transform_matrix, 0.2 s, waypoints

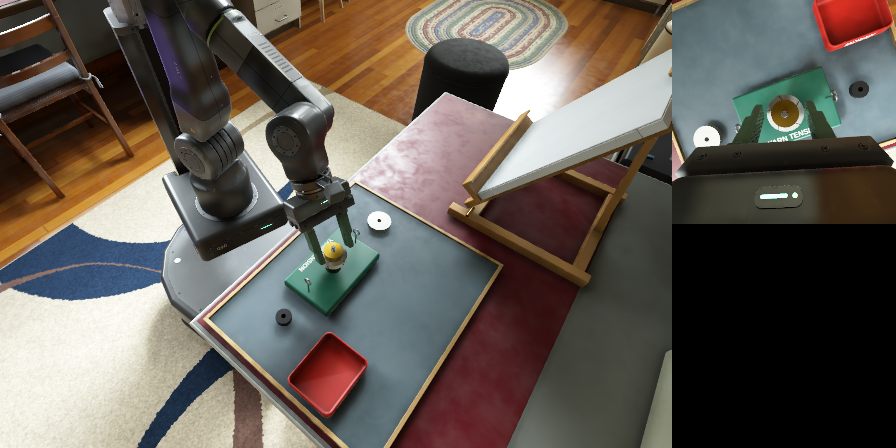R 470 84 94, 45 3 -89, 6 -100 0, 54. Camera 797 -129 670, -51 34 -79, 54 84 1
matrix: 0.889 0.058 0.454 0.470 0.051 -0.998 0.028 0.084 0.454 -0.002 -0.891 0.094; gripper: 0.054

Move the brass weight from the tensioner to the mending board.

matrix: 0.889 0.058 0.454 0.469 0.051 -0.998 0.028 0.084 0.455 -0.002 -0.891 0.094; gripper: 0.027
